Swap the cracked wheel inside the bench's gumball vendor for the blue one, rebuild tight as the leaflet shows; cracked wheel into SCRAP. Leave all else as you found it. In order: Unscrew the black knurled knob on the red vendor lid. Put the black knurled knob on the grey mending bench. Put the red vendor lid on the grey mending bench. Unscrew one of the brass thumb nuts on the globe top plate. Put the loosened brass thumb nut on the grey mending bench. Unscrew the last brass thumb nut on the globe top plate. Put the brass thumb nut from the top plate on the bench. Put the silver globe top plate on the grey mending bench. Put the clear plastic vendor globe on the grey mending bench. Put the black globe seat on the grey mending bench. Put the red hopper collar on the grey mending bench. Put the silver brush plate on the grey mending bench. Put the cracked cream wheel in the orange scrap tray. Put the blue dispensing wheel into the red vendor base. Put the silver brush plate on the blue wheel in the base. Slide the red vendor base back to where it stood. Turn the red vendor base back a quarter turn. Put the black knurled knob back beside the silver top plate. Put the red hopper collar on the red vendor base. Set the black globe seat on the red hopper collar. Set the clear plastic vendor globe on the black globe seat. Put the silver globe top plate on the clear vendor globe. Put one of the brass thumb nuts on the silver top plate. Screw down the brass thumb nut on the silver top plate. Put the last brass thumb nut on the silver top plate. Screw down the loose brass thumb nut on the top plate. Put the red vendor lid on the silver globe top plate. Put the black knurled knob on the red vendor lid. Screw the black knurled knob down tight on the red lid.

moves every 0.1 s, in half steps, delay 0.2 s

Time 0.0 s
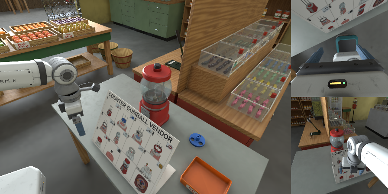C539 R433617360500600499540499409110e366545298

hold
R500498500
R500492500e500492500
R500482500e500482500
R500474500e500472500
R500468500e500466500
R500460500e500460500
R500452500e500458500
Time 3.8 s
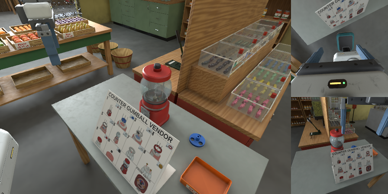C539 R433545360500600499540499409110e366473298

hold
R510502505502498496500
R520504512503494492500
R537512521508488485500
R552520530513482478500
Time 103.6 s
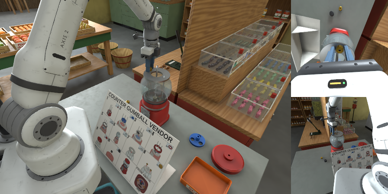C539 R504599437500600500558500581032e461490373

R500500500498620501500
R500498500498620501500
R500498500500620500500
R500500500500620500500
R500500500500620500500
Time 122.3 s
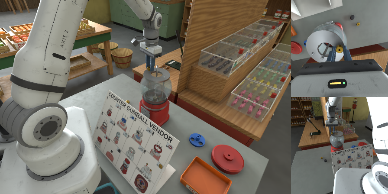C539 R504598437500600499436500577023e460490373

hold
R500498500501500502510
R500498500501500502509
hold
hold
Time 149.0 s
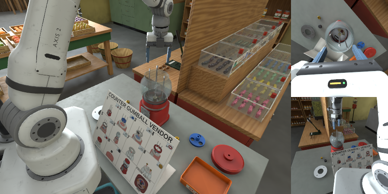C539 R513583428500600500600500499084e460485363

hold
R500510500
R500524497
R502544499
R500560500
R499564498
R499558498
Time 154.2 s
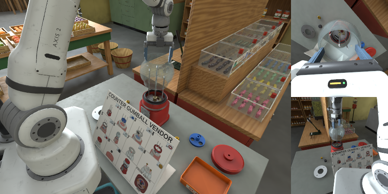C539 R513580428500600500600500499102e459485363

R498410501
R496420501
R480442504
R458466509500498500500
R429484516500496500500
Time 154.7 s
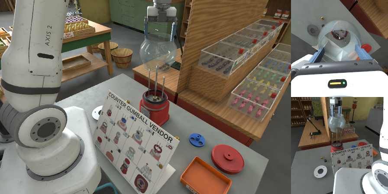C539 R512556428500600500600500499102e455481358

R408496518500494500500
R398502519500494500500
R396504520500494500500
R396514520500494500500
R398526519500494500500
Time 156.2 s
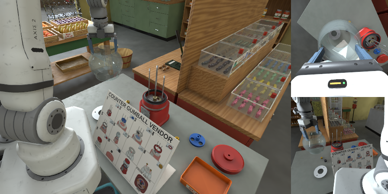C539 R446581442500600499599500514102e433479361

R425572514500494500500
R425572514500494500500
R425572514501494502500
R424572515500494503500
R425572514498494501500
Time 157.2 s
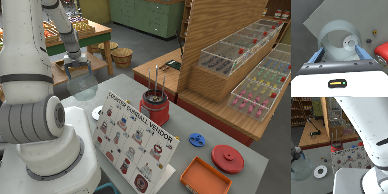C539 R405621450500600500597500525102e416495388

R441564511501496502500
R457556508500496500500
R478548505
R494540502
R500530500
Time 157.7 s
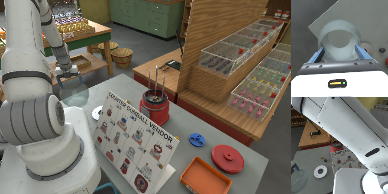C539 R387640453500600500595500530102e404508399

R502522499
R502512499
hold
hold
hold
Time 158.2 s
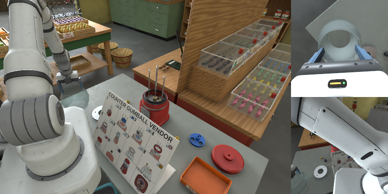C539 R387647454500600500595500530102e403514402

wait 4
R500502500500500500490
R500502500500500500490
R500502500500500500490
R500500500500500500490
hold
hold
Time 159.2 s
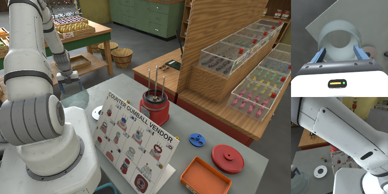C539 R387648454500600500595500530092e403514402

hold
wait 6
R500502500
hold
hold
R500496500
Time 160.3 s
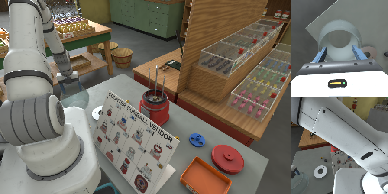C539 R387648454500600500595500530084e403514402

R500486500
R502474499500500500460
R507458499500502500460
R514450498503502500460
R539458493508506503460
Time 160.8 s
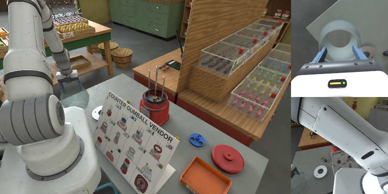C539 R387645454500600500595500530084e403512401

R563472488514510504460
R586476484517514504460
R597476481520516504465
R604476480523520502500
R605476479523524502500
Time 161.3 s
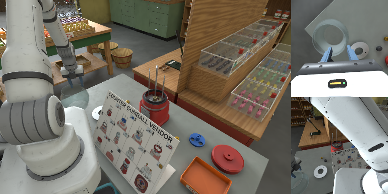C539 R400635451497600509597500523044e412501394

R604476480523528502500
R605474481521530500500
R607474480523528499500
R609474480523526499500
R609474480521520497500
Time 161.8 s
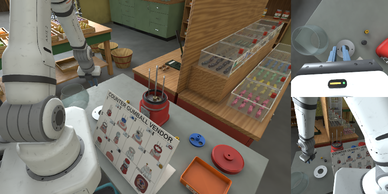C539 R427629446500595530600500500018e427491384

R611474479521514497500
R609474480523506496500
R607474480523500496500
R604478480523498496500
R605486479523502496500
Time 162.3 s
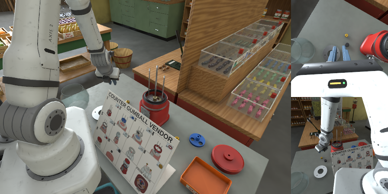C539 R456622440507587549599501485018e442487375

R607500477522508495500
R607510480523514493500
R598518482522516495500
R584524484519514494500
R561522488513510494500
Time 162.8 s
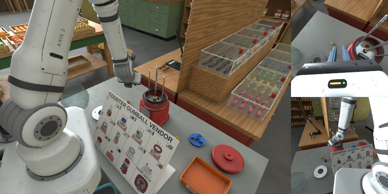C539 R485620434513574566598500481018e460489371

R536516493507506496500
R516508497504504499500
hold
hold
hold
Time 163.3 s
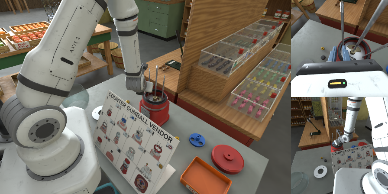C539 R499625432520566572596500473018e472496373

hold
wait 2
R501510507
R502520512
R503532516
R503538513
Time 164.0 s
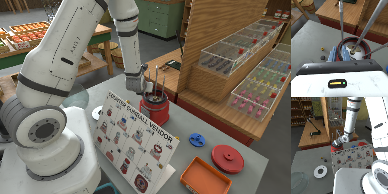C539 R499626432521566573596500473018e473497374

R501536507
R500526503
R500514500
hold
hold
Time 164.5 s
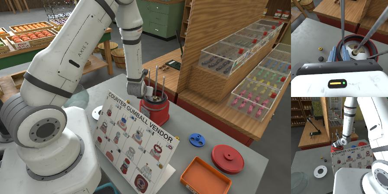C539 R500634435520566573596500473018e477505380

R500498500500500500482
hold
hold
hold
hold
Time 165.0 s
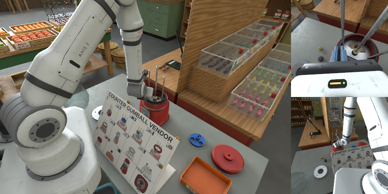C539 R500635435520566573596500473004e477505380

hold
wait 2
R500488500
R500472500
R499444498
R497422500
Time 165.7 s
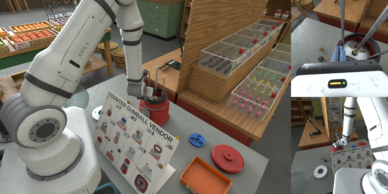C539 R500634435520566573596500473003e477504380

R498410501
R500406503
R501406502
R500406500
R498404501
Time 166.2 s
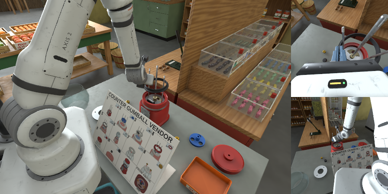C539 R500614435521566572596500472003e465489367

R498406501500498500500
R500410503
R501416504
R503438519500502500500
R504464539500506500500
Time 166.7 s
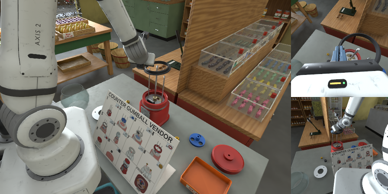C539 R500588435521566572596500473003e450477350

R510486567500508500500
R513498589500512500500
R513512599500514500500
R508526596502516499500
R503538571502514499500
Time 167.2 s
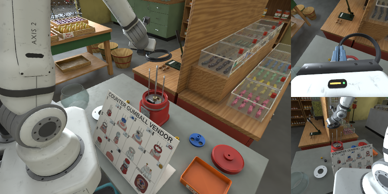C539 R502579448525566571594500467003e448477352

R498546547500512500500
R496548532502510499500
R493562529502510499500
R491582526499514498500
R487598524499516498500
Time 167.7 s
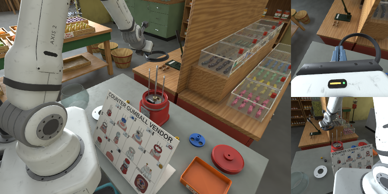C539 R502590466533566568590500456003e452485369

R484602524500516500500
R483602523500514500500
R484602524500514500500
R482602526500514500500
R482602526500514500500
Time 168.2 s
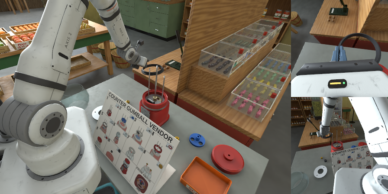C539 R498615474541566563583500445003e454500389

R481602524499514498500
R481600524500514497500
R482600526502514499500
R484602524500514500500
R483600523500512500500
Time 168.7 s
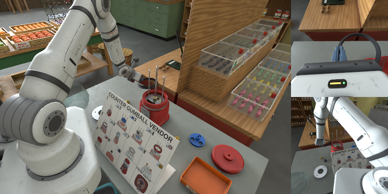C539 R493643481550566557575500434003e452522408

R484594519500512500500
R488578513500508500500
R495558507
R498540501
R500528497
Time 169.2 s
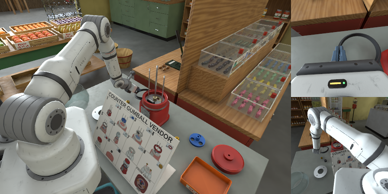C539 R490669487556566551567500426003e448546419

R500516500
R499508498
hold
hold
R499508498498500501516
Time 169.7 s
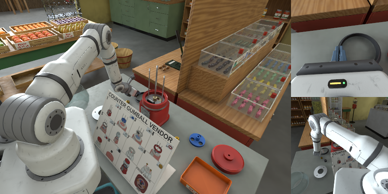C539 R490674487556565551567500426003e448552420

hold
hold
hold
hold
hold
